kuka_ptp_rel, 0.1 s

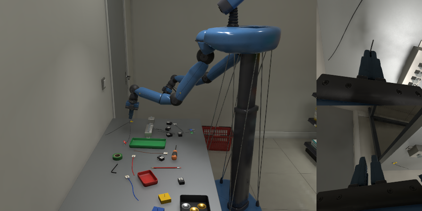R joints -13 42 46 31 -69 -62, 700 37 112, 21 55 -81, -93 36 0, 13. L joints 29 27 79 0 -95 104, 565 483 105, 16 9 -98, -72 -67 -18, 2. Torso joints 770. Base. Camera -1052 1655 853, 70 -64 -32, -67 -74 -2

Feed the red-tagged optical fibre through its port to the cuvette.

L: PTP_REL {A1 1.14, A2 -1.82, A3 5.95, A4 -0.05, A5 -2.24, A6 -3.46}
L: GRIP(4.6)
